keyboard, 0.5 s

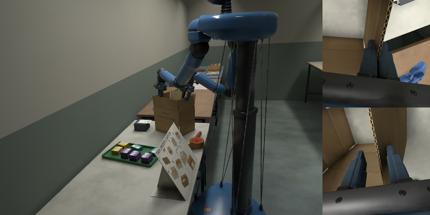R 159 538 1893, -23 94 24, 66 34 -67, 36. L -44 559 2047, -12 99 12, -69 -17 70, 7. Base. Camera 850, -2 30 95, 100 7 0

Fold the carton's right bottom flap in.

R> a10 f2 w10 x1 L> x7
